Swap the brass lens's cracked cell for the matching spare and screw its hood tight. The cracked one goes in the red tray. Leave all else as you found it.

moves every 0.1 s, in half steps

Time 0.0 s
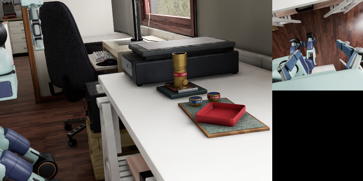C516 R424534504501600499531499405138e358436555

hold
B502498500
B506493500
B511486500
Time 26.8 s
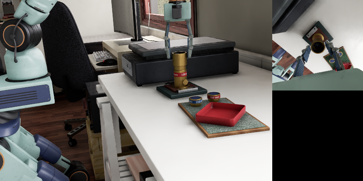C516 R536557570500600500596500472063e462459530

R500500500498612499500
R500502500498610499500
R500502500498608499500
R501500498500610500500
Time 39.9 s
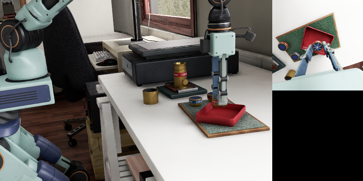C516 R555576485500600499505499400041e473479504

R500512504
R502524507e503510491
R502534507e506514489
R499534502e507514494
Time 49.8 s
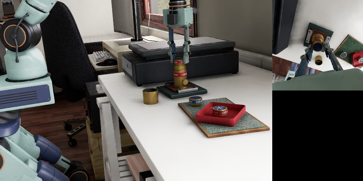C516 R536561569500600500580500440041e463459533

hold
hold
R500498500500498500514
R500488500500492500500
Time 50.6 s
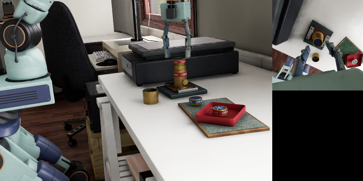C516 R534556568501600500588500452068e459456531

R437500445499462502500
R424516434501462503500
R422528435502462501500
R425544436500462500500
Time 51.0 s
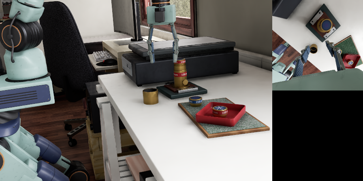C516 R518558554501600501598499483068e446448524

R435556444499462502500
R450568456499464502500
R468568471499468502500
R483554487499480502500
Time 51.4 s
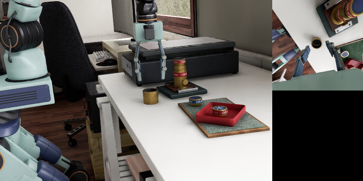C516 R508570545501600500600499506068e443447519

R493538495499490502500
R496518499
hold
hold
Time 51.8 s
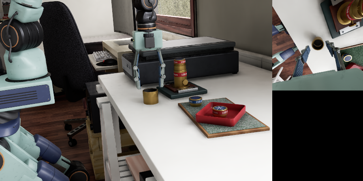C516 R506577544500600500599500514068e446449519

hold
hold
R500510500
R500520500
R500530500
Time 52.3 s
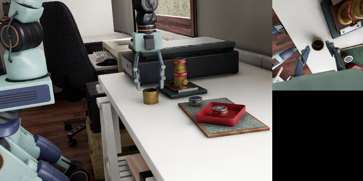C516 R506578544500600500599500514068e447449518

R500534500
R500530500
R500520500501500498500
R500510500
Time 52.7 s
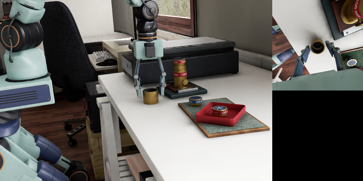C516 R507585544500600500599500514068e451452518

hold
hold
R500500500500500500477
hold
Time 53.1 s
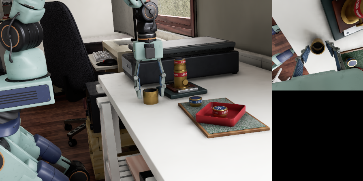C516 R506586544500600500599500514066e451452518

hold
hold
hold
hold
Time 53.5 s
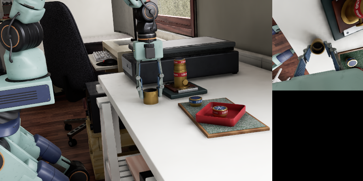C516 R506586544500600500599500514053e451452518

hold
hold
R500484500500488500500
R502466501500474500500
R503440503500458500500e470484483
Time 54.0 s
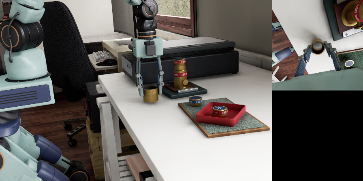C516 R507582544500600500597500523053e449451517

R510420508500442500500e462482482
R522408517500434500500
R534404530501432503500
R549414541501432503500
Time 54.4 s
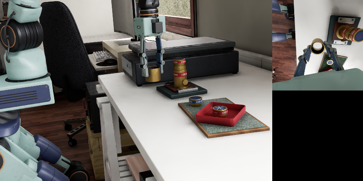C516 R511563547500600500577500564053e443448515

R562424553500430500500
R569442562500432500500
R576454566500432500500
R575472564500436500500
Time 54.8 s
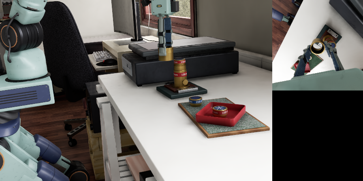C516 R523550558500600500540500591053e454454516

R568490559503444499500
R548506543503462499500
R527516525501480498500
R510512508
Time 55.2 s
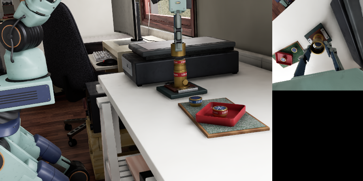C516 R536549569499600500505500600053e465463519

R504504501
hold
R500500500
hold
hold
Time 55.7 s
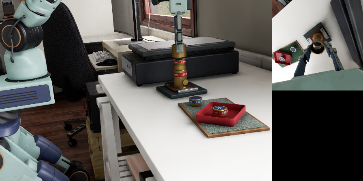C516 R536550569500600500505500600053e466464519

R500506500
R500514500
R500520500
R500520500
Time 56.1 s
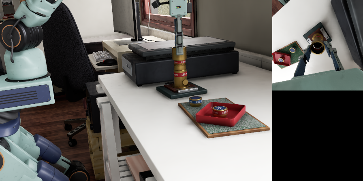C516 R536553569500600500505500600053e466464519

R500518500
R500516500
hold
hold
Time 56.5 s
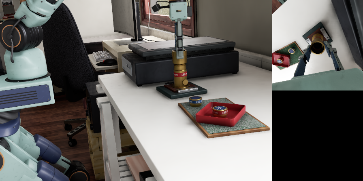C516 R536556569500600500505500600053e467465519

hold
R500500500
R500504500
R500510500
R500512500
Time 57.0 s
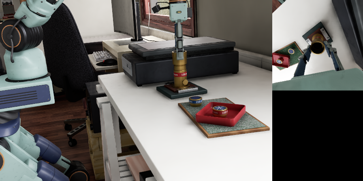C516 R536557569500600500505500600053e467465519

R500510500
R500508500
hold
hold
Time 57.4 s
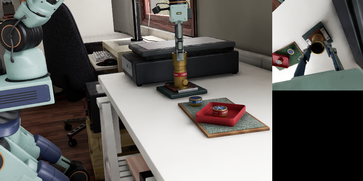C516 R536558569500600500505500600053e468466519

R500504500500536500500
R500504500500574500500
R498504499500596500500
R498504499498608499500
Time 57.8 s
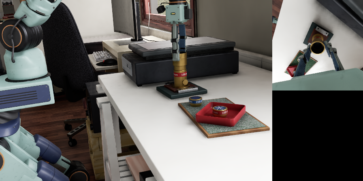C516 R536558569500600500557500582053e466464522

R498504499498612499500e490486522
R498504499498610499500
R498504499498610499500
R498504499498612499500
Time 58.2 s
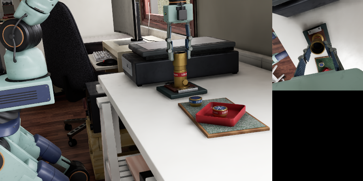C516 R536558569500600501597500523053e464460527

R498504499498612499500
R498504499497612501500
R498502499497612501500
R498502499497614501500
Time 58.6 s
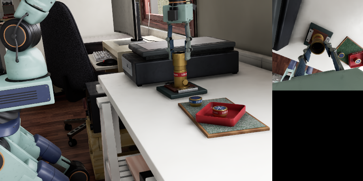C516 R536558569501600501577500436053e461458533

R498502499497614501500
R498502499497612501500
R498502499497612501500
R498502499497608501500e497500520
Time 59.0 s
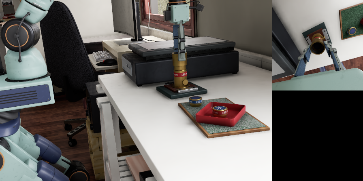C516 R536558569501600501514501401053e459457539

R498502499497610501500
R498502499499610502500
R498502499499612502500
R498502499499612502500
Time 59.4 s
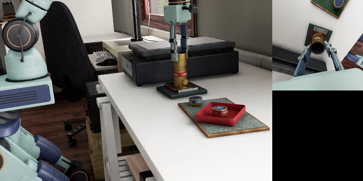C516 R536558569501600501436501423053e458456544

R500502500499610502500
R500502500499612502500
R500502500499610502500
R500502500499610502500
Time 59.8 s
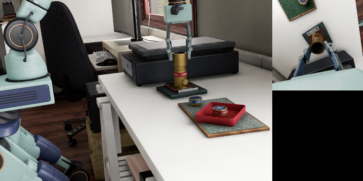C516 R536558569501600501400501506053e456456550

R500502500499610502500
R500502500499608502500
R500502500499602502500e500504517
R500500500499588502500
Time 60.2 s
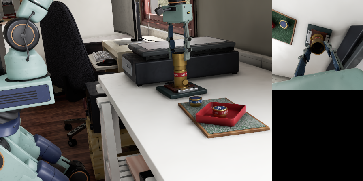C516 R536558569501600500427501569053e455456555

R500500500501552503500
hold
R500500500501502503500
hold
R500502500501500503510
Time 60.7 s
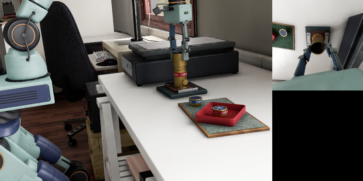C516 R536558569501600500445501584053e455456556

R500502500501498503500
R500500500501490503500
R500498500500460500500
R500500500500428500500
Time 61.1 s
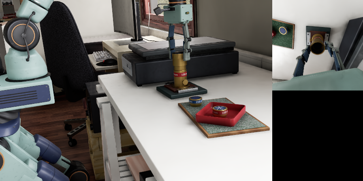C516 R536558569500600500434500575063e455457555

R500500500502406501500
R501500498502394501500
R501500498500390500500
R500500500500390500500
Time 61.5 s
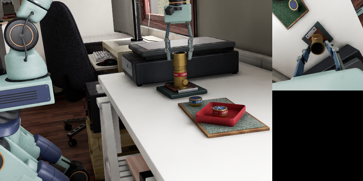C516 R536558569500600500402500520063e457456550

R499500502500390500500
R500500500502392501500
R500500500502390501500
R500500500500390500500
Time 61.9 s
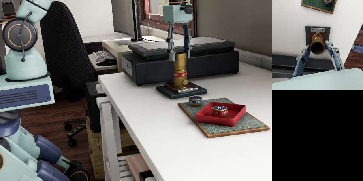C516 R536558569500600500425500433063e458456546

R499500502500390500500e509502471
R500500500502390501500
R501500498502388501500
R500500500500390500500
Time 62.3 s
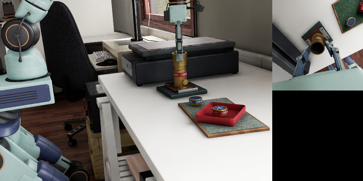C516 R536558569500600501500501400063e460457540

R500500500500392500500
R500500500500392500500
R500500500502390501500
R499500502502390501500
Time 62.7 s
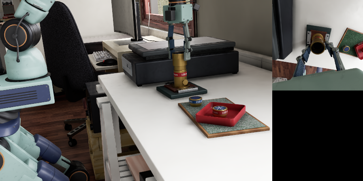C516 R536558569500600500573500432063e461458535

R500500500500390500500
R500500500500392500500
R500500500500392500500e514514469
R501500498500392500500
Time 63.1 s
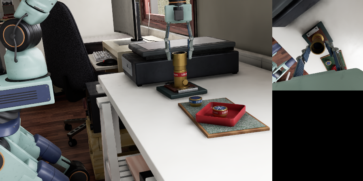C516 R536558570500600500600500507063e463460529

R500500500500388500500
R499502502502388501500
R500500500502392501500
R500500500500392500500
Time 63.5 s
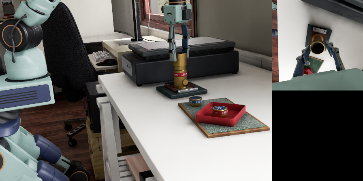C516 R536558569500600500562500578063e466463523

R500500500500398500500
R500500500500414500482
R500500500500446500500
R500500500500478500500
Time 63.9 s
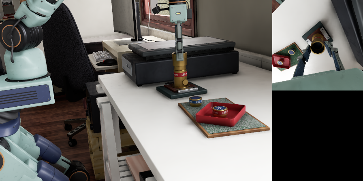C516 R536558569501600500506500600054e467465519

hold
R500500500500508500500
R500500500500540500491
R500500500500572500500
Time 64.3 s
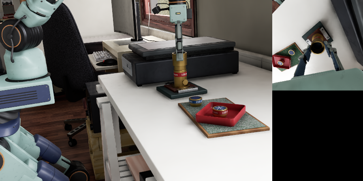C516 R536558569500600500516500599053e467465520

R498500499500596500500e493488519
R498500499500606500500
R498500499500608500500
R498500499500612500500
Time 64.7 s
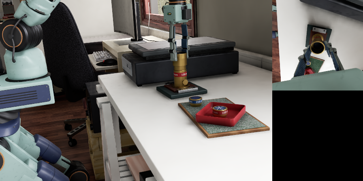C516 R536558569500600500573500569053e465462525

R498500499500612500500
R498500499498610499500
R498500499498610499500
R498500499498612499500
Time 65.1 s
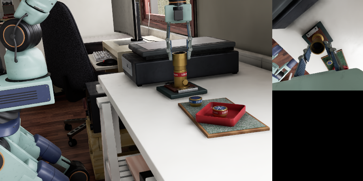C516 R536558569500600501598500482053e462459531

R498500499497610501500
R498500499497610501500e494496521
R498500499497610501500
R498500499497610501500
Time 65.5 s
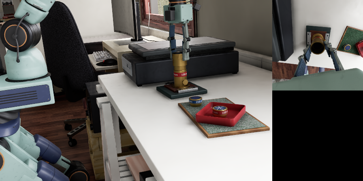C516 R536558569500600501553500415053e461457536

R498500499497610501500
R498500499497610501500
R498500499497612501500
R498500499497612501500
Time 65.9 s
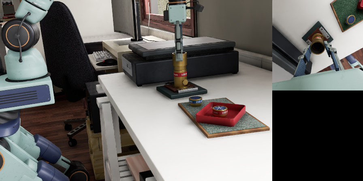C516 R536558569501600501483501401053e459456542

R498498499497610501500
R498498499499612502500
R500498500499610502500
R500498500499610502500
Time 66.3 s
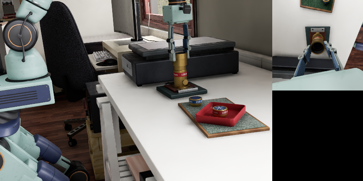C516 R536558569501600501411501455053e457456547

R500498500499612502500
R500498500499612504500e499504519
R500498500499610504500
R500498500499608502500
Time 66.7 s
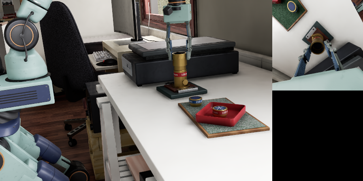C516 R536558569501600500407501536053e456456552

R500498500499600502500
R500498500499588502500
R500498500501554503500
hold
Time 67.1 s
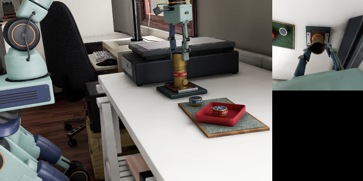C516 R536558569501600500442501582053e455457556

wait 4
R500496500
hold
hold
R500496500501498503510
R500496500501490503500
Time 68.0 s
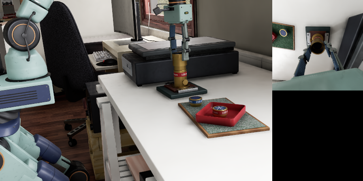C516 R536558569501600500444501583054e455457556

R500496500502460501500
R498502499502428501500
R498502499502406501500
R500500500500396500500
